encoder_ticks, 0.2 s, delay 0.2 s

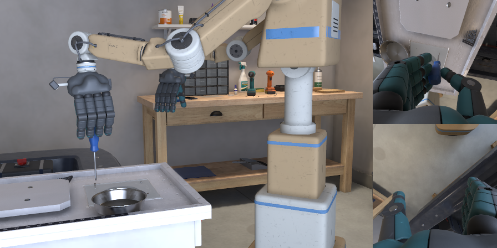R joints 50 12 47 14 -96 -84, 662 -242 187, 0 0 -100, 0 100 0, 156, tips 0 -96 181, 43 93 184, 14 93 184, -14 93 184, -43 93 184. L joints 30 40 66 35 -104 139, 530 516 199, -8 2 -100, 82 -56 -8, 20, tips 0 27 179, 43 -18 183, 14 -18 183, -14 -18 183, -43 -18 183. Torso joints 687. Camera -326 1503 415, 46 -87 -16, -89 -47 -2
2618,2183,2585,2204,959,1088,156,0,-96,181,43,93,184,14,93,184,-14,93,184,-43,93,184,2385,2505,2804,2451,869,3630,20,0,27,179,43,-18,183,14,-18,183,-14,-18,183,-43,-18,183,687

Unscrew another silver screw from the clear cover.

2618,2183,2584,2204,960,1088,156,0,-96,181,43,93,184,14,93,184,-14,93,184,-43,93,184,2291,2525,2956,2472,865,3121,5,0,6,172,43,-9,180,14,-7,179,-14,-7,179,-43,-9,180,687
